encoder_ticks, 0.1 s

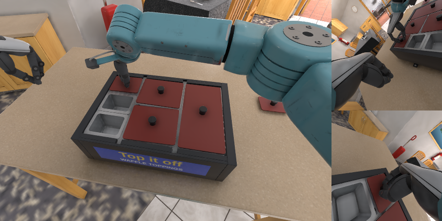R joints 105 -5 -92 68 64 -66 57, 587 133 125, -1 1 -100, 92 39 0, 16, tips 16 31 124, 21 62 125, 4 60 125. L joints 114 77 -89 105 100 -64 -7, 516 351 186, 0 0 -100, -82 57 0, 0, tips 10 -45 122, 22 -48 125, 4 -54 127. Torso joints 220. Base. Head 0 50. Camera 182 0 457, 64 0 -77, 0 -100 0
3242,1986,1007,2822,2774,1293,2695,16,16,31,124,21,62,125,4,60,125,3342,2927,1030,3246,3186,1317,1970,0,10,-45,122,22,-48,125,4,-54,127,220,0,0,2048,2049,2618

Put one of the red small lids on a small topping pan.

3245,1987,1010,2822,2777,1290,2693,28,16,23,124,21,71,125,4,72,125,3342,2927,1030,3246,3186,1317,1970,0,11,-44,122,21,-47,125,4,-51,126,220,0,0,2048,2051,2617
